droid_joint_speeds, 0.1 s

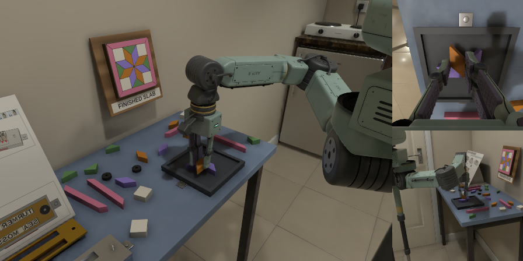R joints 47 97 -77 131 -76 96 -21, 559 115 56, 0 0 -100, 96 28 0, 24. Torso joints 548. Base. Camera 69 488 486, 71 -51 -48, -58 -82 2

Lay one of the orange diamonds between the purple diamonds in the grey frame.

[0.02, -0.02, -0.04, 0.02, -0.05, -0.02, -0.01, 0.85, 0.000, 0.000, 0.000, 0.00]
